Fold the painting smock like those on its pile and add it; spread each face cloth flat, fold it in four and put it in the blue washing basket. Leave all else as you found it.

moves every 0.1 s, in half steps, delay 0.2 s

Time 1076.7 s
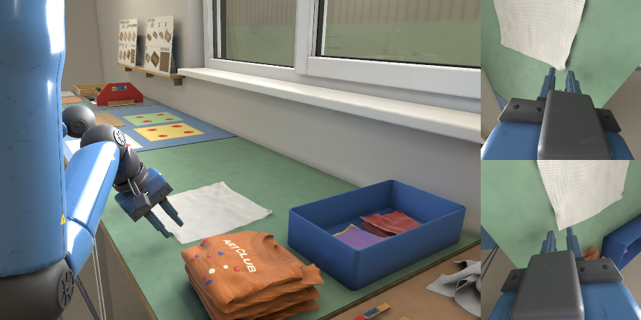C518 R464599431544586527573448545024e440565337 L434599479544585527427552455024e333553436

R506500503498500502500 L506500503500500502503
R511498508497498504504 L511500506497500506504
R520498513494498509500 L520498511494498509500
R527500519492500513505 L528498517492498513506
R535500522490500515500 L533500522490498515500
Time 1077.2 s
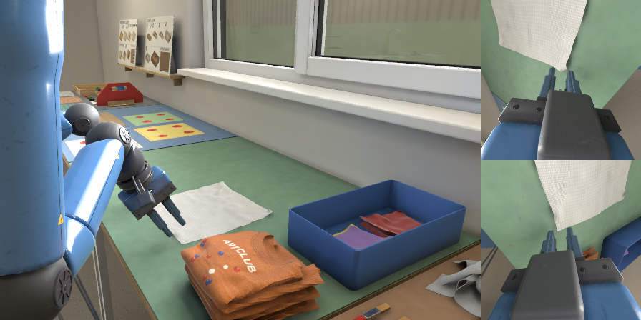C518 R465599432541587526574452547024e439566338 L436599480541587526425548454024e336554437

R541498525489498516507 L539500524489498516500
R542496527489498518500 L541498525489498518500
R542498527489498518500 L541498525487500518503
R541498525489498516500 L539498524487500518500
R539500524489500516500 L537498522489498516500
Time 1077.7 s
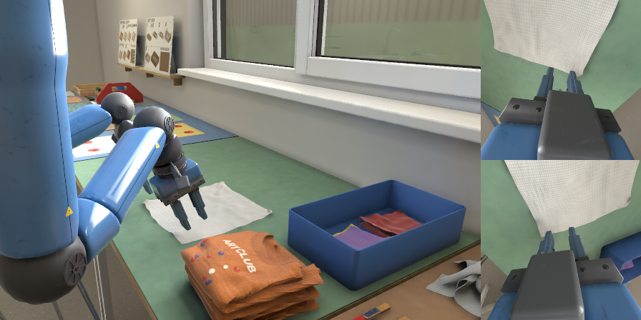C518 R476598438526595517580469551032e437569354 L446599486527595517420532449033e358565443

R539504524490500515500 L537502522491498517500
R539508524490500513500 L537508522492498515500
R539512522492500515500 L537514522490500515500
R537516522492498515500 L537518522490500513500
R529520519492498511500 L530520517492500511500
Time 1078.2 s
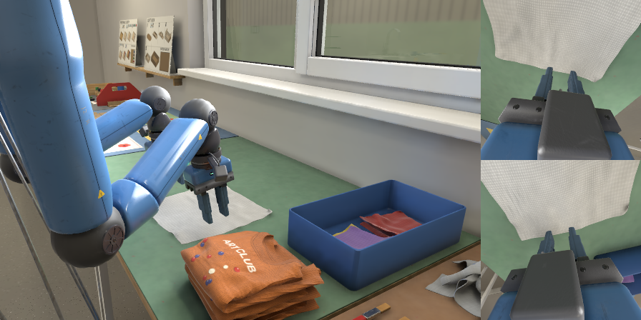C518 R487600445512599507583486554032e444568372 L456600492511599507417514445033e381569453

R522520516494500509500 L520518511494500509500
R511518508495500507500 L511516506497500508500
R504516503497500504500 L504516503497498506500
R502514500498500502500 L500514500497498504500
R502510500498500502500 L500510500
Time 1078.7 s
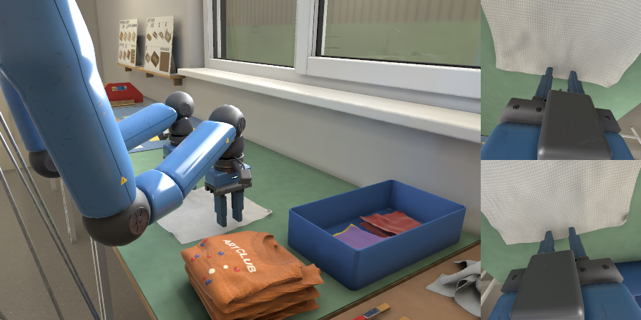C518 R493605449501600501583498556032e452566382 L462605496502600501416502445033e393568459

R500504500500500502500
L500502500
L500500500
hold
hold
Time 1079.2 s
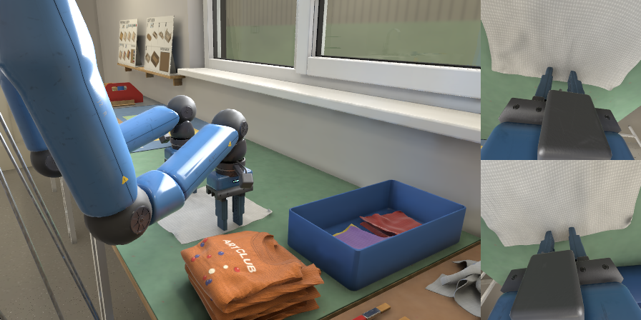C518 R493607449500600500583500556032e452566383 L462607496500600500417501444033e394568460

R500502500 L500502500
hold
R500502500 L500502500
R500502500500500500496 L500502500500502500494
R500502500
R500502500500500500495 L500502500
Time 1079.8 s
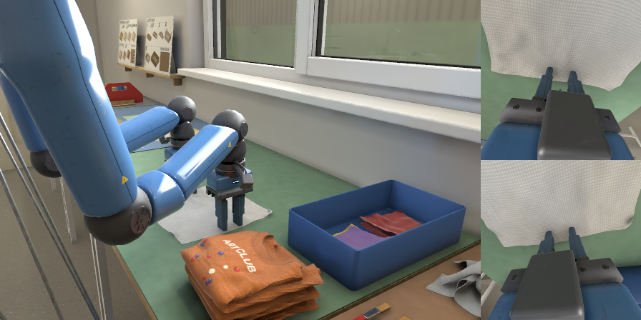C518 R493608449500600500583500556032e452566383 L462608496501600500417501444033e394568460

R500504500
L500502500
L500504500
R500504500500500500495 L500504500500498502495
hold
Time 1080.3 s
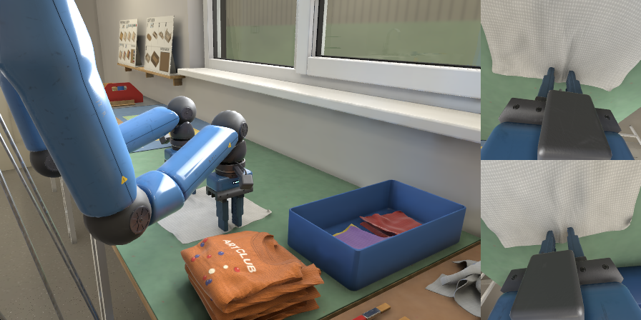C518 R493608449500600500583500556027e452566383 L462608496501600500416501445027e394568460

R500506500500500500494 L500502500500500500494
hold
L500504500
R500504500
R500504500500500500494 L500504500500500500494
R500506500
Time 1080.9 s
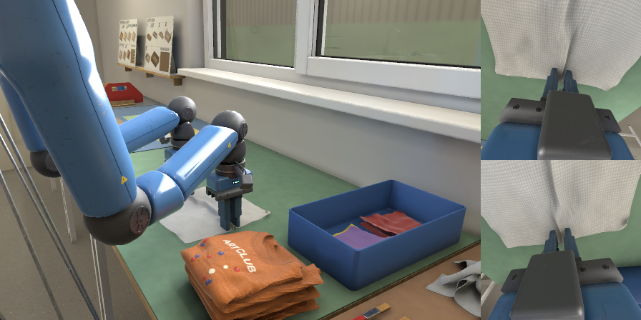C518 R493608449500600500583500556016e452566383 L462608496500600500417500445016e394568460

hold
hold
R500504500500500500497 L500504500498500500497
hold
R500506500500500500495 L500504500500500500495
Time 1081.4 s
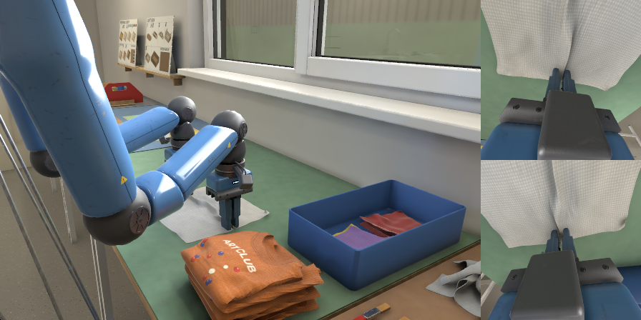C518 R493608449501600500583499556011e452566383 L462608496500600501417500445010e394568460

hold
hold
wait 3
R500500498 L500498502500500498500
R500494498503500496500 L500492502503500496500
R500484500505500493500 L500482500505500495500
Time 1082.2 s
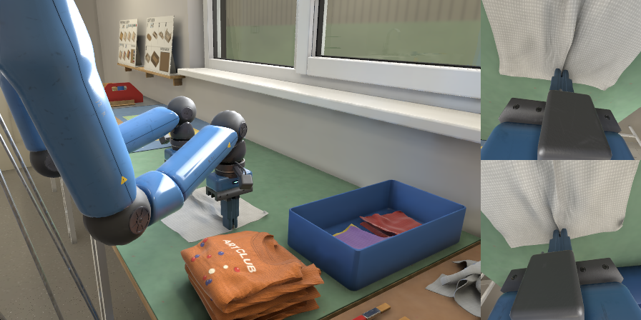C518 R493608449501600500583499556003e452566383 L462608496500600500417501445002e394568460

R498476498506502491500 L500474500506500491500
R498472498508502491500 L500470500508502489500
R498470500508500489500 L500470500508502489500
R500470500506500489500 L500470500506500489500
R500468498506500489500 L500470500506500489500
